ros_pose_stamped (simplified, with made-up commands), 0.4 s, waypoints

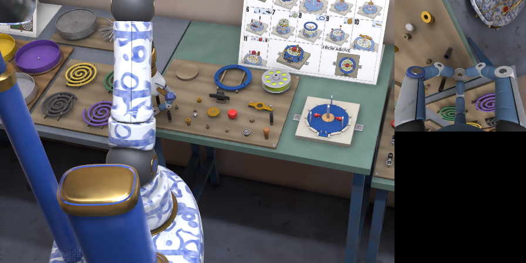R 461 25 30, 2 -1 -100, -27 96 -1, 24, tips 0 -20 132, 17 10 133, -17 10 133. Base. Camera -878 -301 1317, 69 11 -71, 5 -99 -10
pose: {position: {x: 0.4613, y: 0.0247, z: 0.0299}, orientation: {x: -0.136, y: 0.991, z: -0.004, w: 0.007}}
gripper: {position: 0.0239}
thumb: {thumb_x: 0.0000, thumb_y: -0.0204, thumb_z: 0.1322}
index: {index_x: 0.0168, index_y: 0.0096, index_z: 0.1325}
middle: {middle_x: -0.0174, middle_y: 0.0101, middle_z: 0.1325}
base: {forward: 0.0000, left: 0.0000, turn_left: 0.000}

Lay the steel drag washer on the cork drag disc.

pose: {position: {x: 0.4556, y: -0.0632, z: 0.0677}, orientation: {x: -0.136, y: 0.991, z: -0.003, w: 0.006}}
gripper: {position: 0.0092}
thumb: {thumb_x: 0.0000, thumb_y: -0.0177, thumb_z: 0.1305}
index: {index_x: 0.0128, index_y: 0.0075, index_z: 0.1301}
middle: {middle_x: -0.0124, middle_y: 0.0071, middle_z: 0.1300}
base: {forward: 0.0001, left: -0.0001, turn_left: 0.000}
